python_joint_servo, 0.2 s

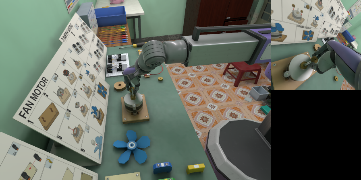R joints -6 95 209 -32 -76 62, 814 -11 86, 1 1 -100, 59 -80 0, 17, tips 13 30 122, 24 63 123, 5 63 122, -8 29 69, -17 30 60. Torso joints 532. Base. Camera 816 528 538, -2 -76 -65, -99 9 -7
arm.servo_j([-0.098, 1.651, 0.209, -0.556, -1.318, 1.086])
arm.gripper.move(0.017)
arm.move_thumb(0.013, 0.030, 0.122)
arm.move_index(0.024, 0.063, 0.123)
arm.move_middle(0.005, 0.063, 0.122)
arm.move_ring(-0.008, 0.029, 0.069)
arm.move_little(-0.017, 0.030, 0.060)
torso.move(0.532)
base.move(0.000, 0.000, 0.000)

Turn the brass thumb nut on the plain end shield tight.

arm.servo_j([-0.096, 1.651, 0.205, -0.545, -1.288, 1.027])
arm.move_thumb(0.014, 0.030, 0.122)
arm.move_index(0.024, 0.064, 0.123)
arm.move_ring(-0.008, 0.030, 0.072)
arm.move_little(-0.017, 0.030, 0.062)
